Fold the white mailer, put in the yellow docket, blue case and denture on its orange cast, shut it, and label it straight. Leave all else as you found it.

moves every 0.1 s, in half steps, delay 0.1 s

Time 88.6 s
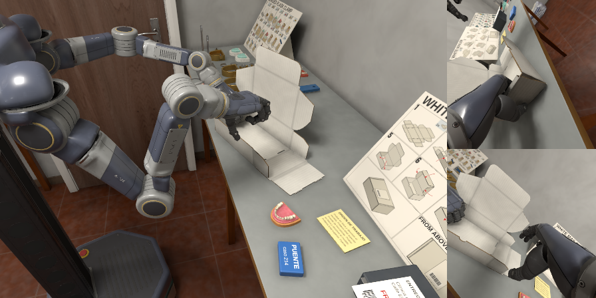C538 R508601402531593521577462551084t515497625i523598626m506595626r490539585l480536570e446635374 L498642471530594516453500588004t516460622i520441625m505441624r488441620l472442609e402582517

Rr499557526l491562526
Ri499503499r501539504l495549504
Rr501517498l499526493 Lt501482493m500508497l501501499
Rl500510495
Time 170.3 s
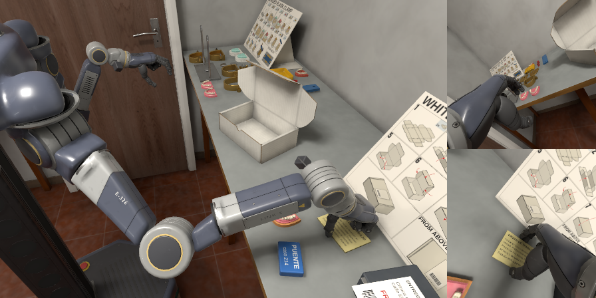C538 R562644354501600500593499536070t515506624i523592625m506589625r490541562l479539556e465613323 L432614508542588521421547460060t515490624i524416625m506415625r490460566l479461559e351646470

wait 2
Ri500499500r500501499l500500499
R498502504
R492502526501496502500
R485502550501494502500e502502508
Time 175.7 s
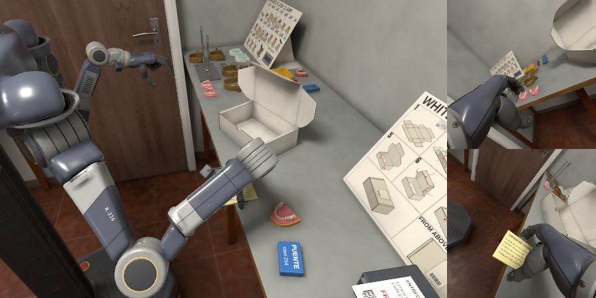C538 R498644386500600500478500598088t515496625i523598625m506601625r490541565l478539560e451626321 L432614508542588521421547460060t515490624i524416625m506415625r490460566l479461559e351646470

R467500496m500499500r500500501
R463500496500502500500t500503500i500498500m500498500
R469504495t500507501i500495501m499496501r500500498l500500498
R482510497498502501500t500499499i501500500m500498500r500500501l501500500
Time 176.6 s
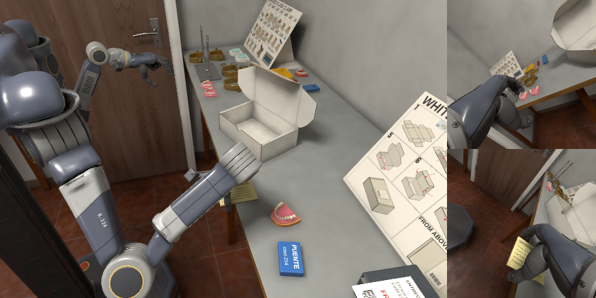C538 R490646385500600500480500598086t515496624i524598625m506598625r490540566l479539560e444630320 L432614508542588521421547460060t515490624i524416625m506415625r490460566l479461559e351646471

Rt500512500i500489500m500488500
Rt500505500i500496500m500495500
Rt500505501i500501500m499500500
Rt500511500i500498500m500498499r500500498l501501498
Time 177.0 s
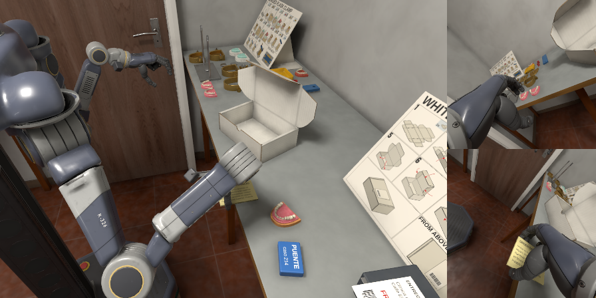C538 R490646385500600500480500598071t515504624i524590625m506590625r490540566l478539560e444630320 L432614508542588521421547460060t515490624i524416625m506415625r490460566l479461559e351646470

Rt501517500i500494501m500494500r500500497
Ri499493501m500492500r500500497l501500497
Ri499491500m500491499r500500497l501500498
Rr500500497l500500498
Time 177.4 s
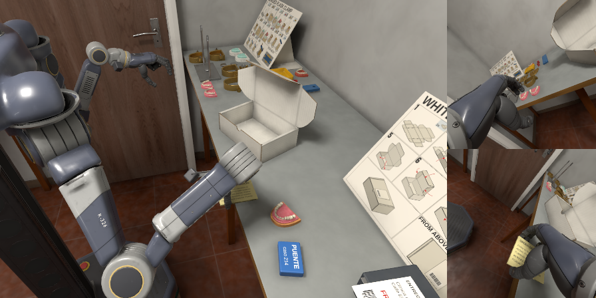C538 R490646385500600500480500598069t515506625i523590626m506590625r490540563l479539557e444630320 L432614508542588521421547460060t515490624i524416625m506415625r490460566l479461559e351646470

Rt500515499r500500497l500500498
hold
Ri500493500r500501497l500501498
hold
R497498499m500493500r500501497l500501498
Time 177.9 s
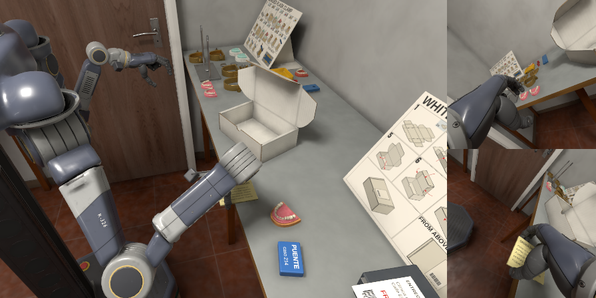C538 R490646385500600500480500598069t515505624i524590625m506589625r490541559l479540554e444630320 L432614508542588521421547460060t515490624i524416625m506415625r490460566l479461559e351646470

R497488499
R497474499
R498458501r500501499l500501499
R498448501
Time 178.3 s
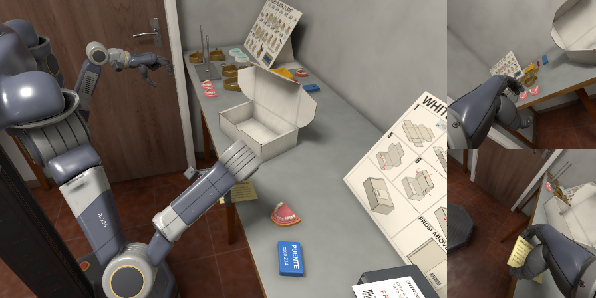C538 R490643385500600500480500598069t515506624i524590625m506590625r490541557l478541552e447628320 L432614508542588521421547460060t515490624i524416625m506415625r490460566l479461559e351646470

R497438499e531464482
R497430499e535446468
R497428499e537438467
R497432499e531438470
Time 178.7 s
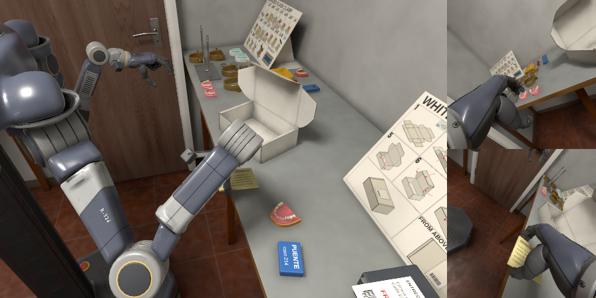C538 R490628385500600500480500598069t515506624i524590625m507590625r490542556l478542551e454617314 L432614508542588521421547460060t515490624i524416625m506415625r490460566l479461559e351646470

R498458501e519458480
R498486501
hold
hold
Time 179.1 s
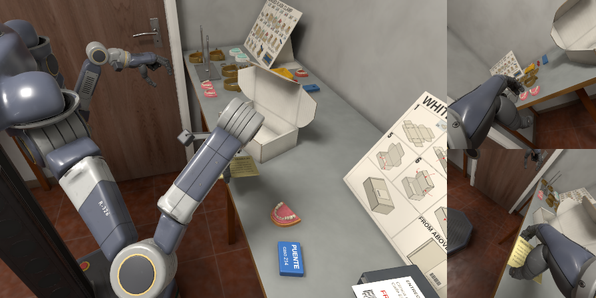C538 R490621385500600500480500598069t515506624i524590625m507590625r490542556l478542551e457612312 L432614508542588521422547460060t515490624i524416625m506415625r490460566l479461559e351646471

R510496533502522499500
R521494569502542499500
R523494584500550500500
R523494584499550498500
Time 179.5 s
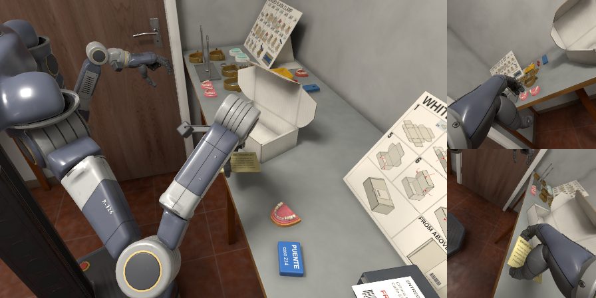C538 R492621392500600501495499600069t515506624i524590625m507590625r490542556l478542551e459612315 L432614508542588521421547460060t515490624i524416625m506415625r490460566l479461559e351646471

R522494582499550498500
R522494582500550500500e543478540
R524494583502552499500
R524494583501552497500t502515499m500492499r499501499
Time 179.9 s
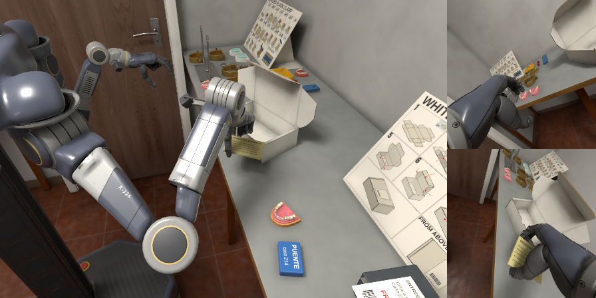C538 R498620412499600500537501593069t515506624i524590625m507590625r490542556l478542551e471607326 L432614508542588521421547460060t515490624i524416625m506415625r490460566l479461559e351646471

R523494584501550497500
R524494583501550497500
R529494583502550499500
R534496584502546499500
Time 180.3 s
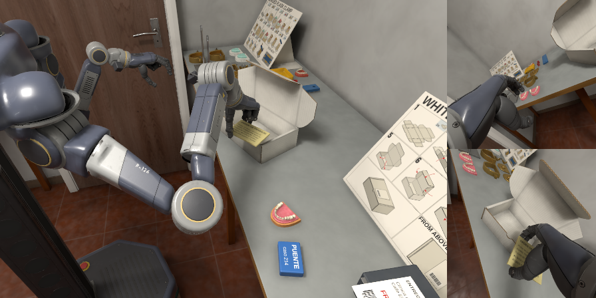C538 R503619428500600500565500576069t516506624i524590625m507590625r490543556l478542551e478603339 L432614508542588521421547460060t515490624i524416625m506415625r490460566l479461559e351646471

R548498576499534498500e525466587
R557504564499520498500e516470572
R554522545t500516500e505490545
R542544529501502497500
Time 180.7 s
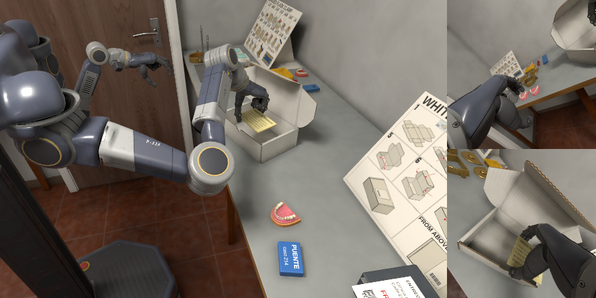C538 R513619445499600500583501557069t516506624i524590625m507590625r490543556l478542551e483596357 L432614508542588521422547460060t515490624i524416625m506415625r490460566l479461559e351646470

R526564513
R508576502
R499574498
R498562497e489528493
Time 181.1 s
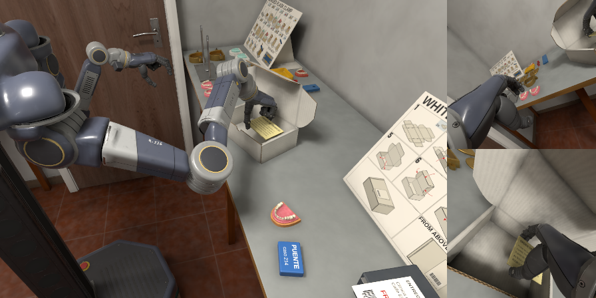C538 R519634450500600500583500556069t516506624i524590625m507590625r490543556l478542551e481603360 L432614508542588521422547460060t515490624i524416625m506415625r490460566l479461559e351646471

R498548497
R499534498
R499516498
Rt499516499
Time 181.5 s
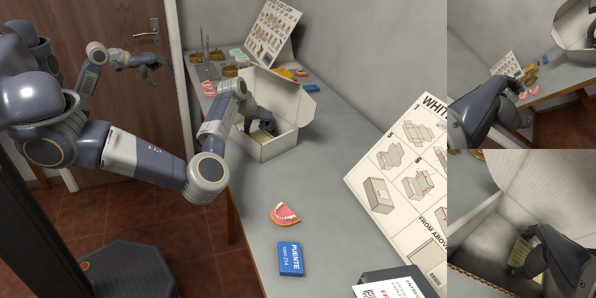C538 R520643450500600500583500556069t516506624i524590625m507590625r490543556l478542551e480606359 L432614508542588521422547460060t515490624i524416625m506415625r490460566l479461559e351646471

hold
hold
Rt500508500i500496500m500496500
Rt501500500i500499500m500499500
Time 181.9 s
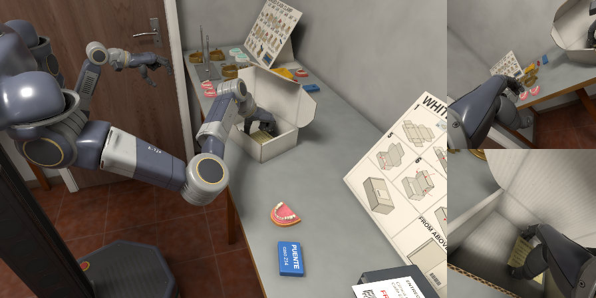C538 R519644450501600500583500556069t515506624i524590625m507590625r490543556l478542551e479607359 L431614508542588521422547460060t515490624i524416625m506415625r490460566l479461559e351646471

Rt501498500i500502500m500501500
Rt500498500i500503500m500503500
Rt500497500i500504500m500505500
Rt500493500i500506500m500508500r500499502l500499501
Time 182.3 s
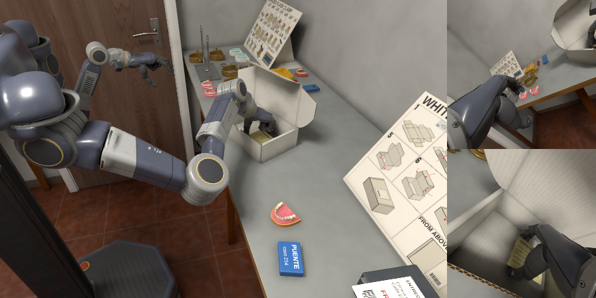C538 R519644449501600500583499556074t516503624i524592625m507591625r490543556l478542551e479607359 L431614508542588521422547460060t515490624i524416625m506415625r490460566l479461559e351646471

Rt500494500i500504500m500508500r501497503l501498505
Rm500507500r500498506l500499503
Rt499500500r500499504l501498503
Rm499503501l501498503
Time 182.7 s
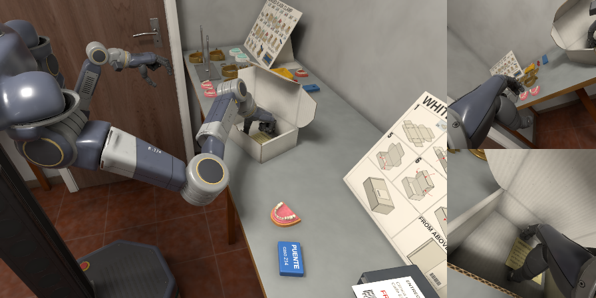C538 R519644449501600500583499556086t516496624i524597625m507599625r490540559l478540555e479607359 L432614508542588521421547460060t515490624i524416625m506415625r490460566l479461559e351646471

R499488498r500500502
R499466498m499501501r500500502
R498440501m500497500r500500502l500500502
R497418499m501496499r500500502e517458509
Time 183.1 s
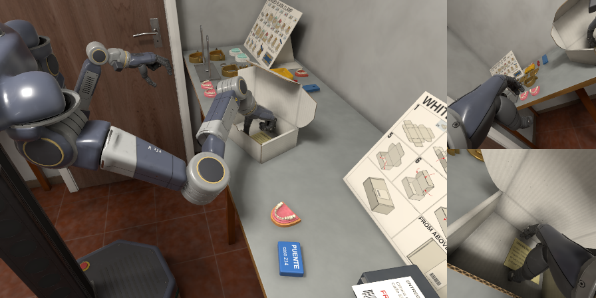C538 R520640449500600500583500556087t515497624i524597625m506602626r490540563l479538558e480606359 L432614508542588521421547460060t515490624i524416625m506415625r490460566l479461559e351646471

R490410494r500500502l500501501e518450503
R478414485m500498500r500500502
R459432473
R437460458
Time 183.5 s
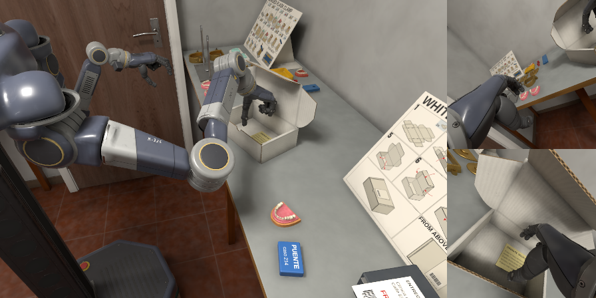C538 R517622448501600500583499556085t515497624i524597625m506597625r490540565l478539559e483597359 L432614508542588521421547460060t515490624i524416625m506415625r490460566l479461559e351646470

R423478450
R419486447e493510460
R437492458e495504468
R469498478
